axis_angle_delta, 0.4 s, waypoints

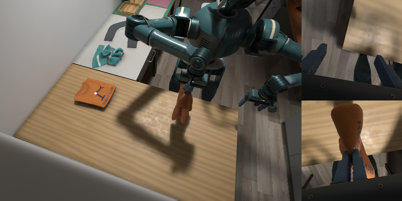R 411 -108 1079, 0 0 -100, -6 -100 0, 6. L 337 255 950, -1 1 -100, -5 -100 -1, 90. Base. Camera 837 -195 1673, -49 -11 -87, -23 97 1

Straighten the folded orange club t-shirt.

right position: 0.0 -0.1 0.0; rotation: 0.99 0.12 -0.04 0.1; gripper: 0.7
left position: 0.0 -0.1 0.0
base: 0.7 -4.2 -5.9
